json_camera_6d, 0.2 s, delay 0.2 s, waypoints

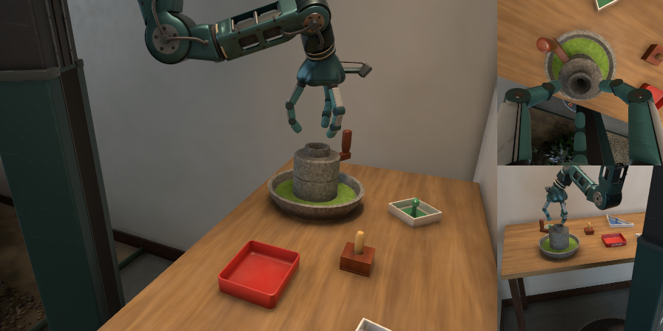R 153 -87 789, 1 93 37, -54 32 -78, 69, tips 0 -42 153, 37 21 153, -37 21 153. Base. Camera 399, -1 -93 -37
{"arm": {"position": [0.153, -0.087, 0.789], "rotation": [0.842, 0.190, -0.505, -0.540, 0.317, -0.780], "gripper": 0.069, "thumb": [0.000, -0.042, 0.153], "index": [0.037, 0.021, 0.153], "middle": [-0.037, 0.021, 0.153]}, "base": [0.000, 0.000, 0.000]}

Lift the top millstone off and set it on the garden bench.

{"arm": {"position": [0.154, -0.058, 0.801], "rotation": [0.847, 0.183, -0.498, -0.531, 0.317, -0.786], "gripper": 0.068, "thumb": [0.000, -0.041, 0.153], "index": [0.036, 0.021, 0.153], "middle": [-0.036, 0.021, 0.153]}, "base": [0.000, 0.000, 0.000]}
